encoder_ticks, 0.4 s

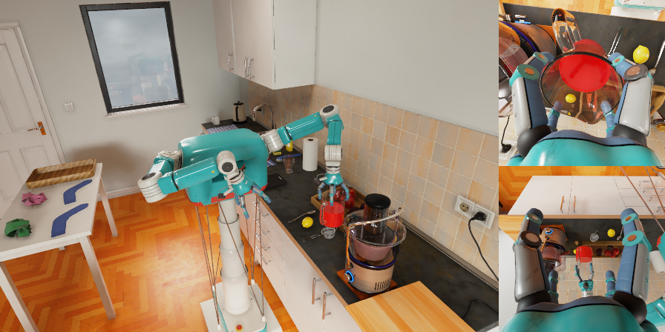R joints 90 39 -58 96 104 -80 -57, 433 -5 394, 0 43 -90, -70 65 31, 126, tips 0 -73 123, 72 0 123, 0 72 123, -72 0 123. L joints 112 88 -116 113 -75 67 -91, 424 386 300, 11 -1 -99, -64 -76 -6, 101, tips 0 56 125, 57 0 123, 0 -58 123, -59 0 123. Torso joints 608. Base. Camera 1419 -367 1046, -85 31 -43, 37 93 -6
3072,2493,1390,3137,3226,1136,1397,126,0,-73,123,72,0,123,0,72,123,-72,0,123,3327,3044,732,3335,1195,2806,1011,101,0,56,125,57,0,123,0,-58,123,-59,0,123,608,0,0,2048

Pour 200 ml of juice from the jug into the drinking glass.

3071,2495,1391,3141,3227,1136,1398,126,0,-73,123,72,0,123,0,72,123,-72,0,123,3400,2930,784,3259,1287,2848,1190,86,0,28,122,10,0,115,0,-9,113,-9,0,113,608,0,0,2048
